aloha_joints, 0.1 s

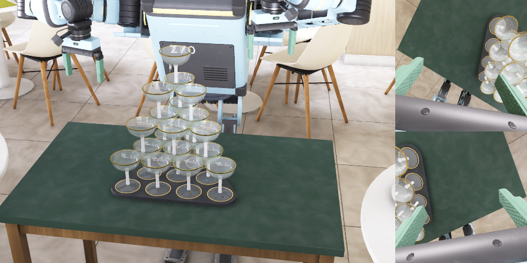R joints 137 64 -93 119 -76 98 -106, 422 -300 318, 1 0 -100, -30 -95 0, 110. L joints 144 53 -85 108 114 -109 83, 430 268 424, 0 0 -100, 40 -92 0, 110. Torso joints 404. Base. Camera 1907 310 960, -87 -15 -48, -17 99 -1
[2.509, 0.926, -1.488, 1.883, 1.997, -1.910, 1.452, 1.00, 2.388, 1.111, -1.628, 2.081, -1.318, 1.712, -1.852, 1.00, 0.404, 0.000, 0.000, 0.000]

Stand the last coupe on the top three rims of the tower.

[2.489, 1.008, -1.469, 1.915, 1.978, -1.934, 1.318, 1.00, 2.387, 1.111, -1.629, 2.080, -1.319, 1.712, -1.853, 1.00, 0.404, 0.000, 0.000, 0.000]
